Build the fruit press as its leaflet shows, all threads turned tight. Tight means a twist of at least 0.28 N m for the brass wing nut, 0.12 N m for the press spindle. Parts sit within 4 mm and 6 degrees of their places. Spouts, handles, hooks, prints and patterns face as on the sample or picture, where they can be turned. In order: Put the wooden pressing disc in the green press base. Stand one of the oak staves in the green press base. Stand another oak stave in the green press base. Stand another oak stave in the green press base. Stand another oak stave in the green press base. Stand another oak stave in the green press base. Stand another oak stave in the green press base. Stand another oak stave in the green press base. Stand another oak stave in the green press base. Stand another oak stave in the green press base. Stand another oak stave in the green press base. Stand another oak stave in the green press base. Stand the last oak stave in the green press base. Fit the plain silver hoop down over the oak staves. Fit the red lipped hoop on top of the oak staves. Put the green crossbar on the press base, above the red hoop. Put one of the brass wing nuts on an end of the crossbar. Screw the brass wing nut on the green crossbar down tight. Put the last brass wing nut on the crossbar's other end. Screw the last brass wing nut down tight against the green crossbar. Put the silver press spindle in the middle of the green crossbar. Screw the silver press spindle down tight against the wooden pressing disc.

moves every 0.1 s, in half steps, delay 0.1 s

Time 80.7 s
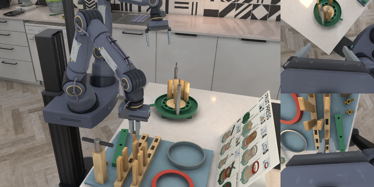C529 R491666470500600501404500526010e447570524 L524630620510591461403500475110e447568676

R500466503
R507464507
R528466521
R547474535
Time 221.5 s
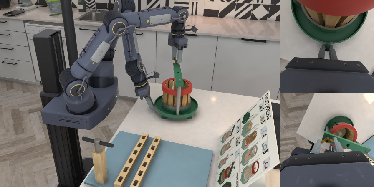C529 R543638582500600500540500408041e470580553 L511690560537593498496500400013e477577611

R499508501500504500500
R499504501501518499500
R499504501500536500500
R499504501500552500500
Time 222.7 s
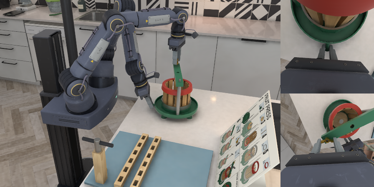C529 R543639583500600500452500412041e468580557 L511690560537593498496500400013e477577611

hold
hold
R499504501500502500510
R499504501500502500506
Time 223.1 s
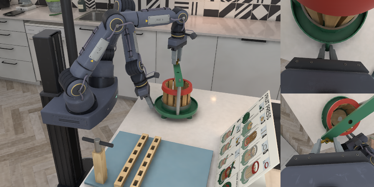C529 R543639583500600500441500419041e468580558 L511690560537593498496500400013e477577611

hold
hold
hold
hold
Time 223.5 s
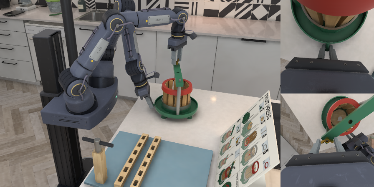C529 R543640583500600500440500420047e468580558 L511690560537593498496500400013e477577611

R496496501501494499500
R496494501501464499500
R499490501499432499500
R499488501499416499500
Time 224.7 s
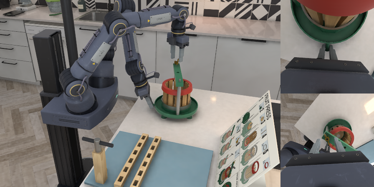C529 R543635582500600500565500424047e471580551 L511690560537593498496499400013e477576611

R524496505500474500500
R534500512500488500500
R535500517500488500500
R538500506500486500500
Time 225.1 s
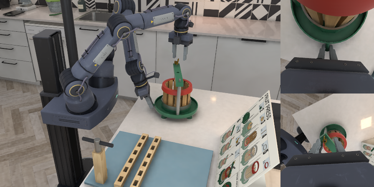C529 R547634583500600500583500444047e476585553 L511690560537593498496499400013e477576611

R539500489500486500500
R526502470500486500500
R507504461500486500500
R491508459499486499500
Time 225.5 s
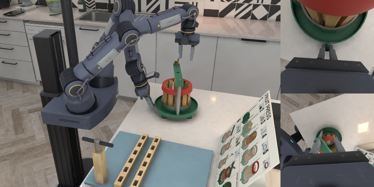C529 R555635582500600500588500453047e483593556 L511690560537593498496499400013e477576611

R480512464499486499500
R468512475500486500500
R458508484500486500500
R456504506500486500500
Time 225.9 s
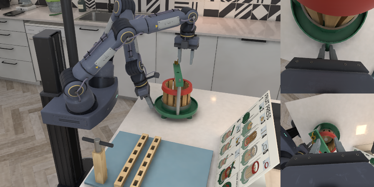C529 R552637574500600500592500462047e478587548 L511690560537593498496499400013e477576611

R460500524500486500500
R473498542500486500500
R486498549500486500500
R502498552500486500500
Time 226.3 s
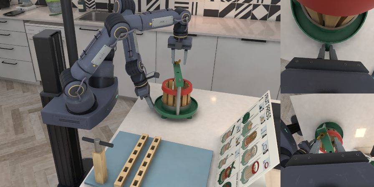C529 R545638577500600500596499471047e472581546 L511690560537593498496499400013e477576611

R514498550500486500500
R530500541500486500500
R539500527500486500500
R542500504500486500500
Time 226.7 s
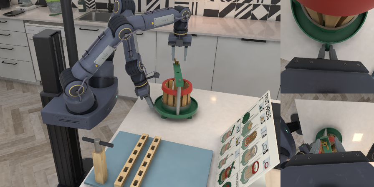C529 R547638587500600500598500481047e477586553 L511690560537593498496499400013e477577611

R537500484500486500500
R527500467501486499500
R513500461501488499500
R496498457499486499500
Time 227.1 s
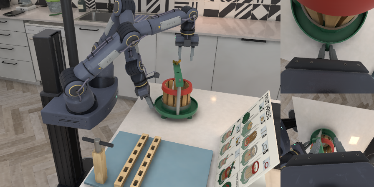C529 R555638585500600500600500491047e483594556 L511690560537593498496499400013e477576611

R486498458499486499500
R470498468499486499500
R458498482500486500500
R450498505499484501500
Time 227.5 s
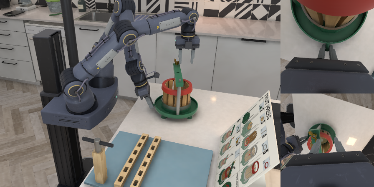C529 R553638577501600500600499501047e480589549 L511690560537593498496499400013e477576611

R455498525499486501500
R467498541500486500500
R481498547500486500500
R495498551500486500500
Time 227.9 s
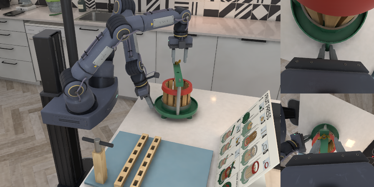C529 R545638580501600500599499511047e474583547 L511690560537593498496499400013e477576611

R508500553501486501500
R524500540501486501500
R537500525500486500500
R541500506500486500500
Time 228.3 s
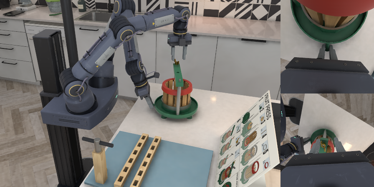C529 R547638589500600500598500521047e478587553 L511690560537593498496499400013e477577611

R537500484501486499500
R528498468500486497500
R515498461499486499500
R501498458499486499500
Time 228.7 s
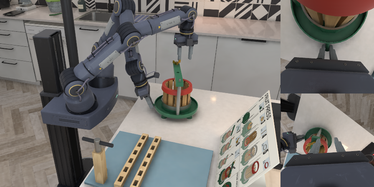C529 R554638588500600500595500531047e484594557 L511690560537593498496499400013e477576611

R487500457500486500500
R468498469500486500500
R457498486500486500500
R450498505500486500500
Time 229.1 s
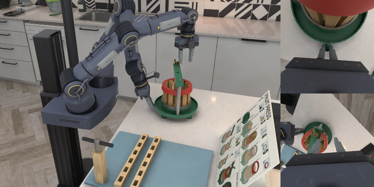C529 R553638580500600500591500541046e481590550 L511690560537593498496499400013e477576611

R453498522500484500500
R463498537500484500500
R473498544500486500500
R483498532
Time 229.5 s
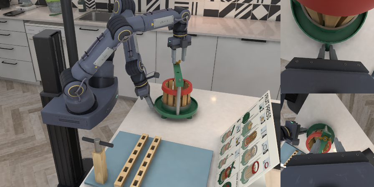C529 R544638583501600500587499550047e475584546 L511690560537593498496499400013e477576611

R494500514
hold
hold
R504498521500494500500
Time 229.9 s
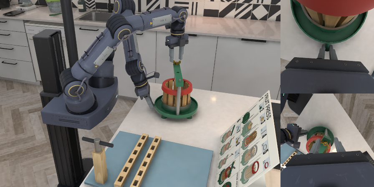C529 R543638587500600500585499553047e474583548 L511690560537593498496499400013e477576611

R510498540500488500500
R525498542500484500500
R536500524500486500500
R539500504499486499500
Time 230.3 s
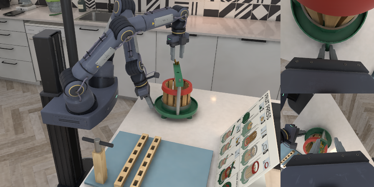C529 R545638592500600500581500559048e478587553 L511690560537593498496499400013e477576611

R537500487499486499500
R528500471500486500500
R520500462501488499500
R506500456
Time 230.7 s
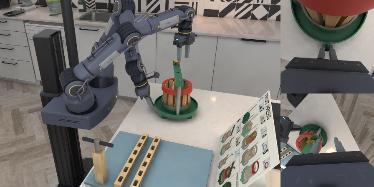C529 R553638591500600500575500566047e484594557 L511690560537593498496499400013e477577611

R489498456
R470498465
R458498479
R452498498
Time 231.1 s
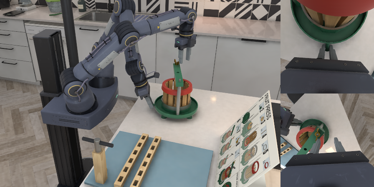C529 R552638583500600501573499568046e481590549 L511690560537593498496499400013e477576611

R454498515
R464498528
R473498533
R486498532
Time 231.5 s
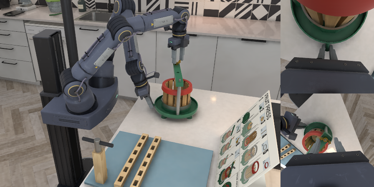C529 R544638584501600500573499568047e475584546 L511690560537593498496499400013e477576611

R496498528
R501500521
R501500516
R501500510
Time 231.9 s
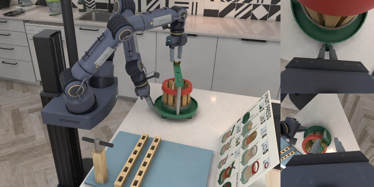C529 R542638589500600500573500568047e475584549 L511690560537593498496499400013e477576611

R500498503
R498498480
R497498462
R497502459
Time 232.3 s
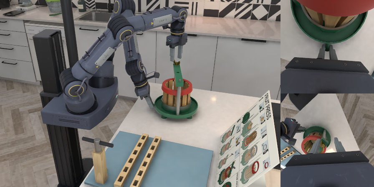C529 R543638589500600500573500568047e476584549 L511690560537593498496499400013e477577611

R498506472
R499510487
R499512496
R497508500
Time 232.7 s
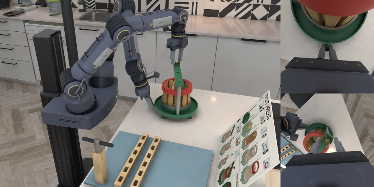C529 R543640583500600500573499568047e474583544 L511690560537593498496499400013e477576611

hold
hold
R497500503
R497500503500498500460
R499498501500496500460
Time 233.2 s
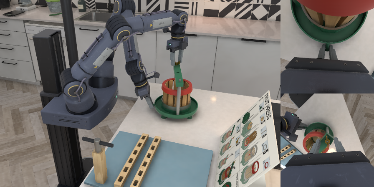C529 R543641583500600500573500568047e474583544 L511690560537593498496499400013e477576611

R499496501500496500460
R499498501500494500500
R499502501500494500464
hold
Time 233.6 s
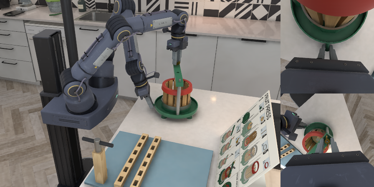C529 R543641583500600500570500571017e474583544 L511690560537593498496499400013e477576611

R499502501499504499500
R499502501499528499500
R499502501500554500500
R499502501500578500500
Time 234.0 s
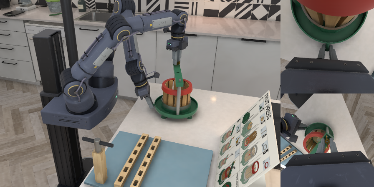C529 R543641583501600500578500563016e474583544 L511690560537593498496499400013e477576611

R499502501500594500500
R497502500500600500500
R497502500500602500500
R497502500500600500500
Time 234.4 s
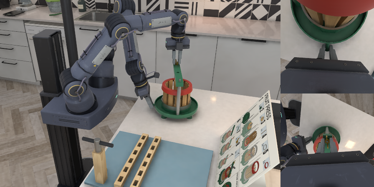C529 R543641583500600500600500503016e473582547 L511690560537593498496499400013e477577611

R497502500500600500500e492496524
R497502500500602500500
R497502500500602500500
R497502500500602500500
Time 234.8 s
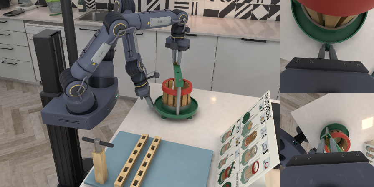C529 R543641583500600500578500437016e471581551 L511690560537593498496499400013e477577611

R497502500500602500500
R499502501500602500500
R499502501500600500500
R499502501500592500500
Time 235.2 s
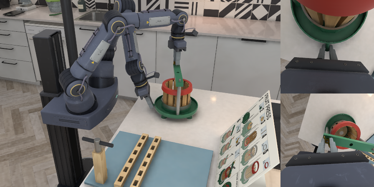C529 R543641583500600500518500402015e469580554 L511690560537593498496499400013e477577611

R499500501500576500500
R497500500500548500500
hold
hold
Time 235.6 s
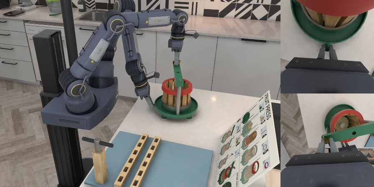C529 R543641583500600500477500403016e469580557 L511690560537593498496499400013e477577611

hold
R499500501500504500534
hold
R499498501
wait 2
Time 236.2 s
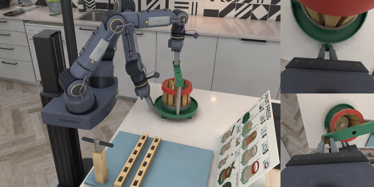C529 R543641582500600500476500403025e469580557 L511690560537593498496499400013e477577611

hold
hold
R496496501
R496488501
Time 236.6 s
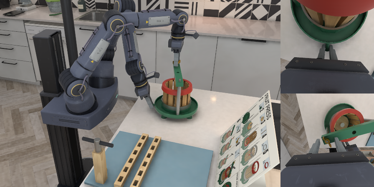C529 R543641583500600500475500403050e469580557 L511690560537593498496499400013e477577611

R497478500
R497460497
R492446491
R483446473499502499500
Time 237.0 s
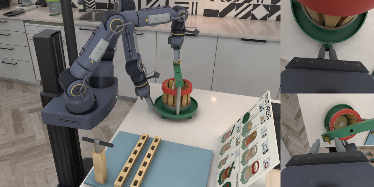C529 R543635582500600500474500403050e468580557 L511690560537593498496499400013e477577611

R471460451499506499500
R461484429500510497500
R456504418499516496500
R452518408497522494500
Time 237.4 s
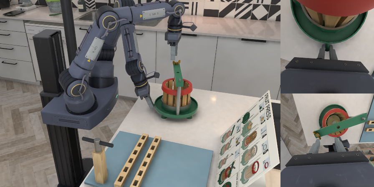C529 R537629571502600500470500405050e462575551 L511690560537593498496499400013e477577611

R454526406496526493500
R452532405495530491500
R451534404493532490500
R449534405493532490500
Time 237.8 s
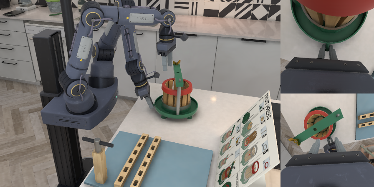C529 R528635551507600496452500412050e448568541 L511690560537593498495499400013e477577611

R451534404495530491500
R451534406493530493500
R451532406493530493500
R448532406493532493500
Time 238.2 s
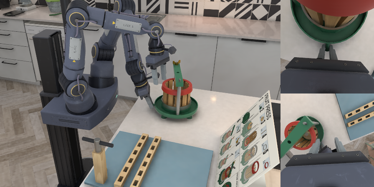C529 R518642531512599490434500425050e436565532 L511690560537593498495499400013e477577611

R448532406493532493500
R447534405490532493500
R446534408490530495500
R445534406490532495500
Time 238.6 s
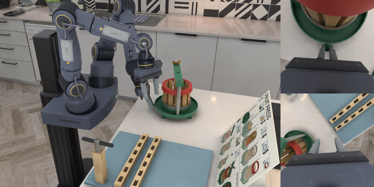C529 R507650511514597482419501442050e427565525 L511690560537593498495499400013e477577611

R445532409490530495500
R442532409490530495500
R438534407490532495500
R438534410489532497500
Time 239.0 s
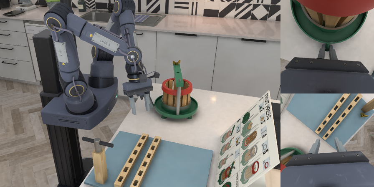C529 R496657491512596473408500461050e420566521 L511690560537593498496499400013e477577611

R436532412489532497500
R435532413489530497500e504498502
R432532416490530498500e511498503
R429532418489530500500
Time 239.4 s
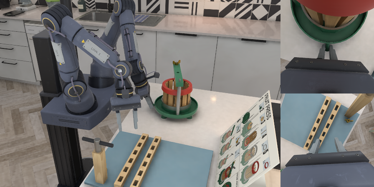C529 R483664473507593464402500483050e418566519 L511690560537593498496499400013e477577611

R426532421489530500500
R423532421490526498500
R425532425493520498500
R433536437496512501500
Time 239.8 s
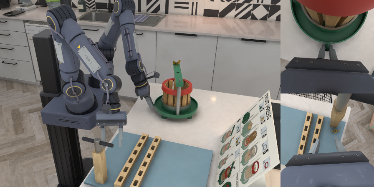C529 R468672456500591458400501502050e423566519 L511690560537593498496499400013e477577611

R451538453496506501500
R471534475
R486526491
R494514500500500500500
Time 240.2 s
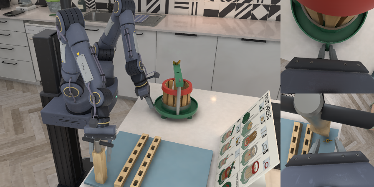C529 R459679447497590456400500506050e431568517 L511690560537593498496499400013e477577611

hold
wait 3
R500496503
R501496504
R501496504
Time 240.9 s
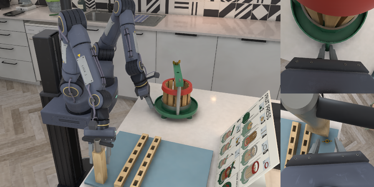C529 R459681447497590456400500506050e433568517 L511690560537593498496499400013e477577611

R500496503
hold
hold
R500504503
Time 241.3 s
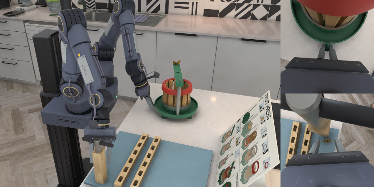C529 R459680447497590456400500506050e433568517 L511690560537593498496499400013e477577611

R500510503
R500520503
R500528503
R499534501
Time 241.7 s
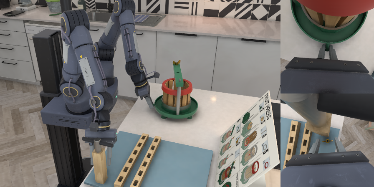C529 R459683447497590456400500506050e436569516 L511690560537593498496499400013e477577611

R497532503
R497524503
R498516504
hold
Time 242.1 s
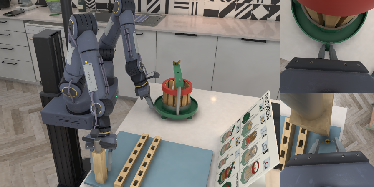C529 R459690447497590456400500506050e443572514 L511690560537593498496499400013e477577611

hold
hold
R499498501500500500460
R499500501500500500460
R499500501500502500460
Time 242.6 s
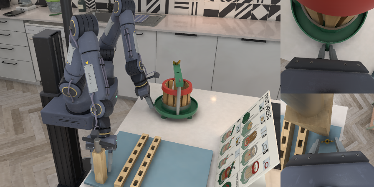C529 R459690447497590456400500506050e444572514 L511690560537593498496499400013e477577611

hold
hold
R500498503500498500460
R500496503500498500490
